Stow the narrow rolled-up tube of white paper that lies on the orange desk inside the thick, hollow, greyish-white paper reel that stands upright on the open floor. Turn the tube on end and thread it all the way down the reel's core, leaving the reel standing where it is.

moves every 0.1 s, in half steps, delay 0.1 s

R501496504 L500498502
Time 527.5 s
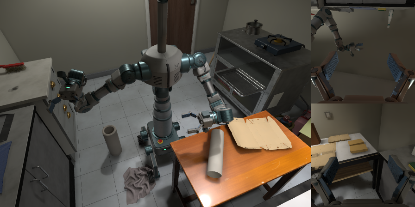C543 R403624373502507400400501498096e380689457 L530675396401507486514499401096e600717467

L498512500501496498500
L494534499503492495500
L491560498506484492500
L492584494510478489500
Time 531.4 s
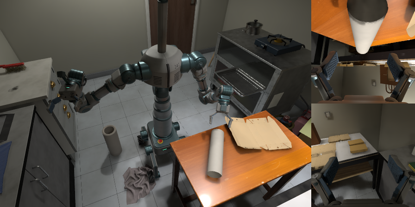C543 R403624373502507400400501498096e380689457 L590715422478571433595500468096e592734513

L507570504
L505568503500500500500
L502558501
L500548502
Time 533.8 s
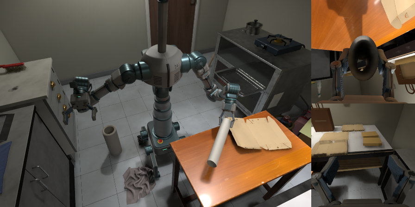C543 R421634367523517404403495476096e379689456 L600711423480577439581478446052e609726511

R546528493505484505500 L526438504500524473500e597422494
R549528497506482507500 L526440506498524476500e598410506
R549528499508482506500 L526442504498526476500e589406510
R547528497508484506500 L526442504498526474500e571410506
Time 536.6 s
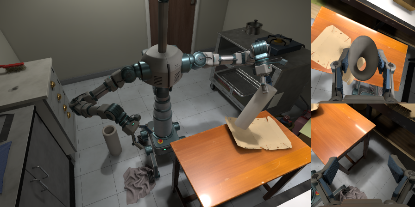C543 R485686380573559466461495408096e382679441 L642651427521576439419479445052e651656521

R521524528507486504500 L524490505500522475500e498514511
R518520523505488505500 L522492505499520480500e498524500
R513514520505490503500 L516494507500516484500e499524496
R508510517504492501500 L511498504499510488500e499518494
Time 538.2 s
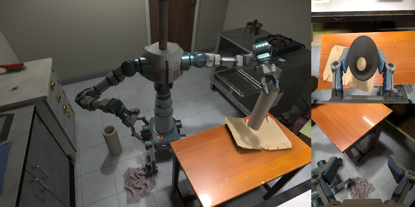C543 R479694403571564471461500408096e382684467 L640648421516571431402500478052e655662516

B458525427
B458526426
B458525428
B461524432
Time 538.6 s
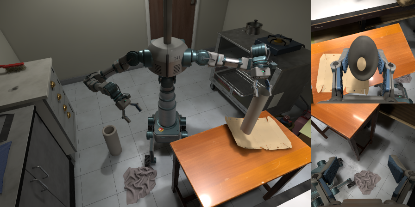C543 R464694432563564456442500418096e383685516 L625648415500571429400500501052e660662503

B464521438
R502498499501500502500 B469518447
B475514458
B483510470
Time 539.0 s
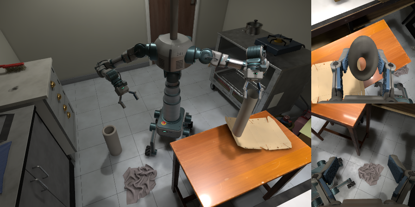C543 R457693459553564445428500431096e393685556 L612649412486571431402500519052e662661492

B491505484
hold
hold
R496498504
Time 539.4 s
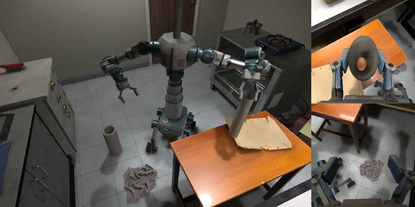C543 R456693467550564442424500435096e397685568 L608649411482571432403500525052e663661489

hold
hold
hold
hold
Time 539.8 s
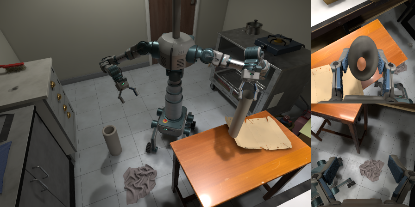C543 R455694467550564442424500435096e397684568 L607648411482571432403500525052e662662489

hold
L499496504
hold
L500496503 B500500499
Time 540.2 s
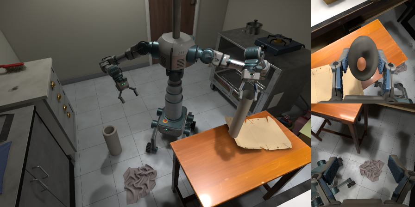C543 R455694467550564442424500435096e397684568 L607649411482571432403500525052e662662489

B501498494
B502496487
B502494479
B503492472
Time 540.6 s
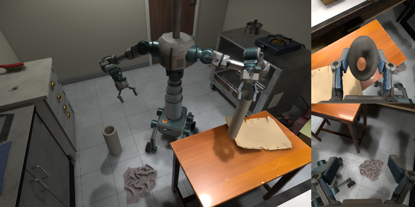C543 R453693469548564441423500437096e396684570 L604649409480571432404499527052e660661486

B504490465
B505488458
B505487451
B506485445
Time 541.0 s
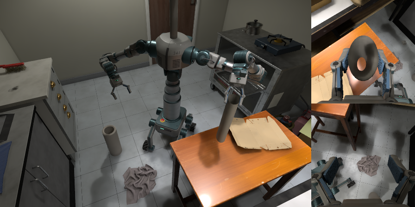C543 R440694478542564436416500445096e394684585 L584649403474571434407500537052e648661473

B506483441
L500496504 B507482436
B507481430
B507479426
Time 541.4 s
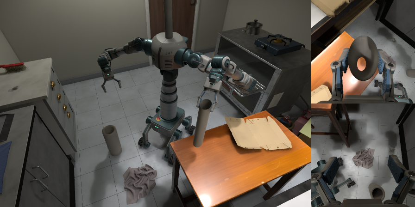C543 R419694496530564430408500461096e394684610 L547649397462571440415500553052e623661454

B508478424
B508478421
B508478420
B508477418
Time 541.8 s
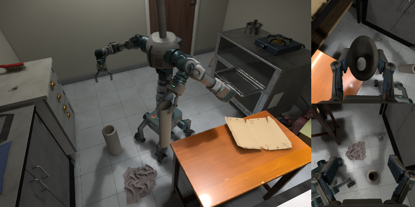C543 R398694525513564424401500483096e400684642 L500649399450571451430500571052e587661437

B508477418
B508477418
B508477418
B508478420
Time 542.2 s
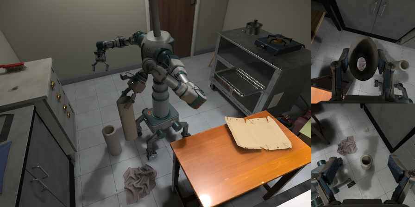C543 R384694561493564424400500509096e415684674 L450649413439571465450500587052e544661428

B508478423
B508479426
B507480429
B507481433
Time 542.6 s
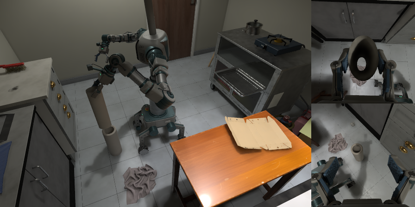C543 R379694597476564427405500532096e436684699 L408649438432571480472500596052e503661430

B506483438
B506484443
B506486448
B505488455
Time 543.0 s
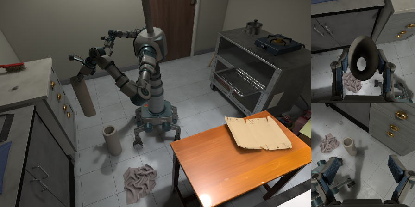C543 R381694627462564433413500550096e457684716 L379649465430571494491500600052e471662439

B504489462
B503491468
B503493475
B502495483
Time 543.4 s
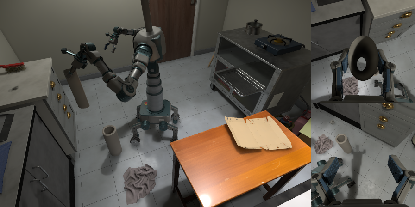C543 R386694645454564438420500560096e471684724 L364648485429571502503500600052e452662448

B501498491
hold
hold
hold
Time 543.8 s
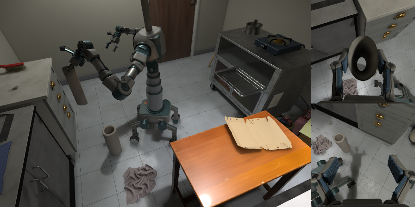C543 R388694650452564440422500563096e476684726 L360648491429571505507500600052e447662450

hold
hold
hold
R493510490 L505520504
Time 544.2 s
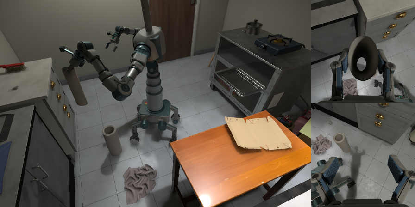C543 R387694650452564440422500563096e476684726 L360649490429571505507500600052e447662450

R484526479 L505548506
R476542468498498501500 L503576508500502500500
R472550459497498502500 L506592508
R474556452 L509598508
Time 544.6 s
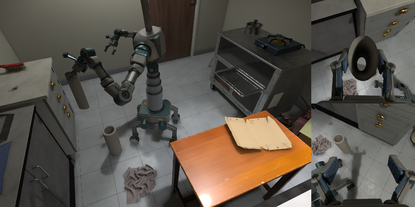C543 R383701644453564439421500562096e471690723 L361661491429570506508500600052e446675453

R480556450498498501500 L509598508500502500500
R483554450498498501500 L509598508
R486554448 L507598510499502498500
R489554446498500504500 L508596511
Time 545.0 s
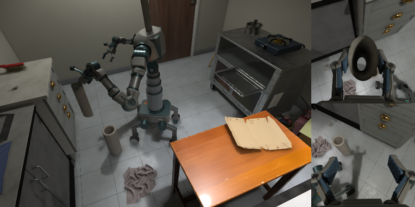C543 R378713633453562438420501561096e465701714 L362684493429570507509500600052e453696460

R492554446498498504500 L507598510500502500500
R496554445 L507598510500502500500
R499554443498500501500 L508598511500502500500
R501552442497498502500 L508598511500502500500
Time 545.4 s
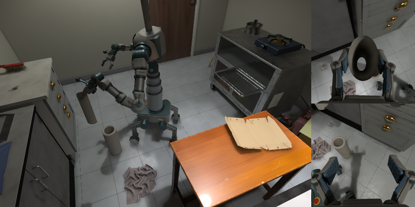C543 R376726620453561436420500559096e462710705 L363707495429570508511500599052e464709468

R507550442 L508598511500502500500
R518544441498498501500 L510598513500502500500
R527538440497498502500 L512596516499502498500
R533536440 L519588528499502498500
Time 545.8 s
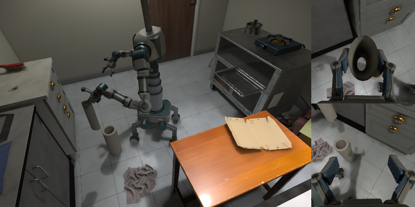C543 R378737606453559434418500558096e462718696 L364729497429570509512500599052e475717475

R533536440498498501500 L526580545500502500500
R521540442497498502500 L535566564500502500500
R507548442 L541552574500502500500
R500544450498498501500 L540538573500502500500
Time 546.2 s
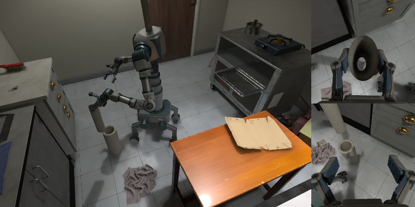C543 R383746593453557432418500557096e465725686 L370746508429570510514500599052e484723484

R500538457498498501500 L537530565
R500530467 L529522548502502499500
R501522474498500501500 L522514536
R500508487 L511504522500502500500
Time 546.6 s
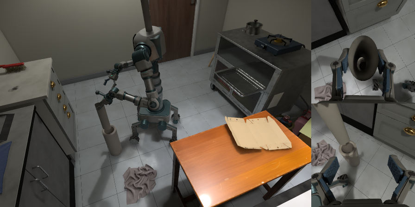C543 R383755584454556431417500556096e465729678 L377753520430570511515500599052e492727494

hold
L501498502
hold
hold
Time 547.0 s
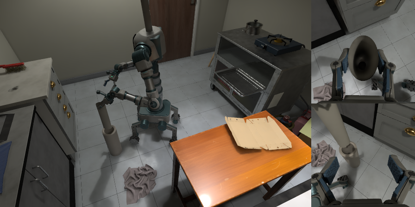C543 R383755582454556431417500556096e465730676 L378754522430570511515500599052e492727495

hold
R502496503
R502494503 L502496503
hold
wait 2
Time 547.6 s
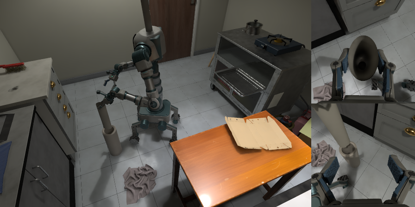C543 R383755583454556431417500556096e465730676 L378754522430570511515500599052e493727496

L494516505
L488538507500500497500
R501498502 L491544504
L498544501
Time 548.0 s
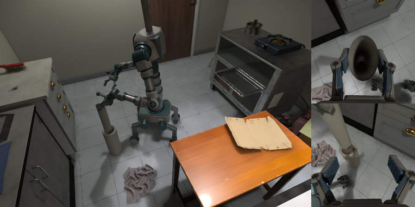C543 R383755583454556431417500556096e465730676 L376760523431571511515499599052e491728497

L503558500
L503576500
L504584502
L504586502
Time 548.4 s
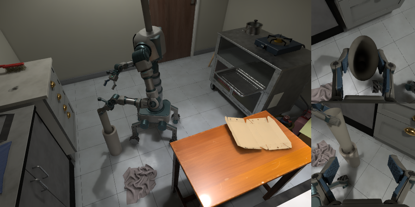C543 R383755583454556431417500556096e465730676 L376778523431571511515499599052e491730501

L503586500
L501588502
L503588500
L504586502
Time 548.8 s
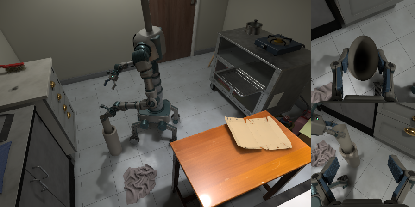C543 R383755583454556431417500556096e465730676 L376795523430571511515499599052e489731504

L504586502
L501584502
L503580500
L503574500
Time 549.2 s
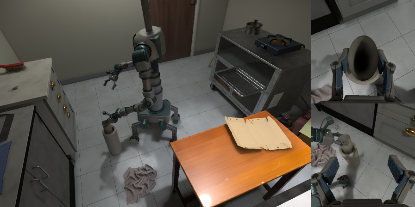C543 R383755583454556431417500556096e465730676 L376815523430571511515500599052e482734507

L503558500
L501544502
L503522500
L503504500
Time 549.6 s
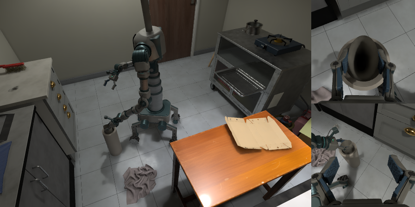C543 R383755583454556431417500556096e465730676 L376828523430571511515500599052e473735510

hold
L500496500
hold
hold
L500496500500502500500
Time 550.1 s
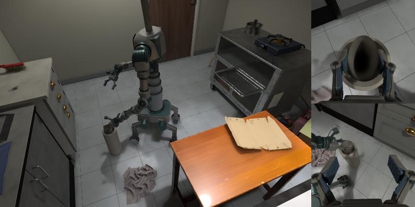C543 R383755583454556431417500556096e465730676 L376828523431571511515500599052e473735510

hold
L500496500500500500500
hold
hold
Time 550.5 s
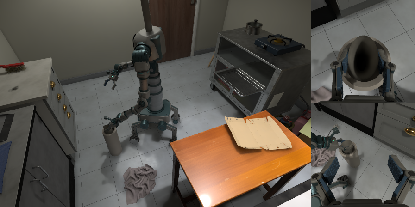C543 R383755583454556431417500556096e465730676 L376828523431571511515499599052e472735510

L504508502500500500505
L505522504500500500509
L505520504
L504512502
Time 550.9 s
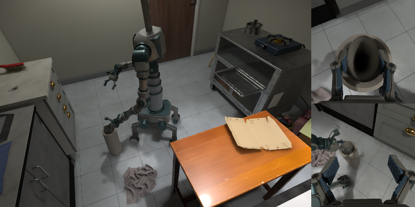C543 R383755583454556431417500556096e465730676 L377832523431571511515499599054e470736511

hold
L501498502500500500509
hold
hold
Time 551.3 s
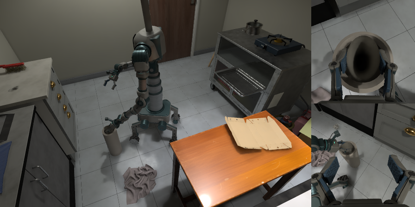C543 R383755583454556431417500556096e465730676 L377833524431571511515499599057e469736511

hold
hold
hold
L502496499500500500510
L503496500500500500505
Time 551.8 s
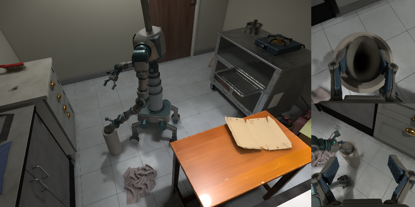C543 R383755583454556431417500556096e465730676 L377833524431571511515499599058e468736511

hold
hold
L500498500
hold
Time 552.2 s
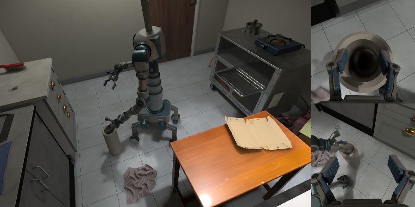C543 R383755583454556431417500556096e465730676 L377833524431571511515499599063e469736511

hold
hold
hold
hold
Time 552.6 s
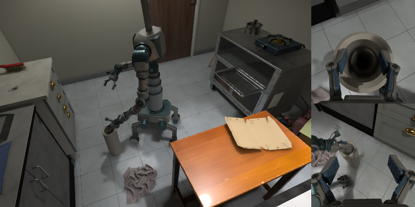C543 R383755583454556431417500556096e465730676 L377833524431571511515499599063e468736511

hold
L503486500500500500524
L504474499500500500533
L509456498
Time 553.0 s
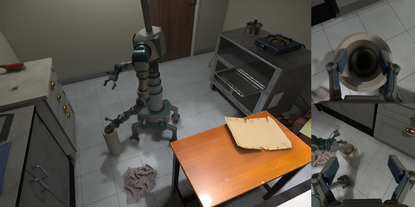C543 R383755583454556431417500556096e465730676 L377832523431572511515499599068e469736511

L513440498
L522428496498500501500
L529420496
L535420496
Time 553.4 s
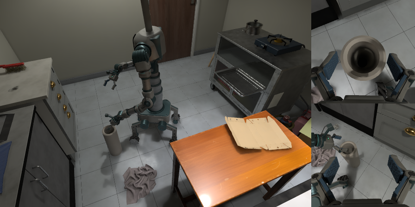C543 R383755583454556431417500556096e465730676 L381818523431572511515500599096e481734508

L539424496e567482489
L538432494e558482491
L534442495
L526454498
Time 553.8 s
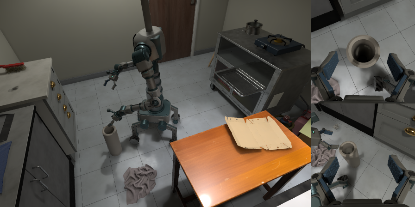C543 R383755583454556431417500556096e465730676 L389803521431572511515500599096e496730505

L520466497
L512480499
hold
hold
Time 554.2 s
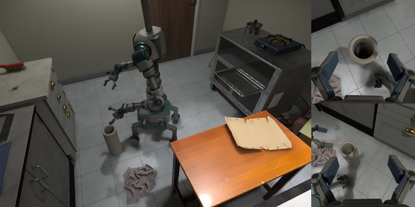C543 R383755583454556431417500556096e465730676 L392797521431571511515500599096e503727504

hold
hold
hold
hold
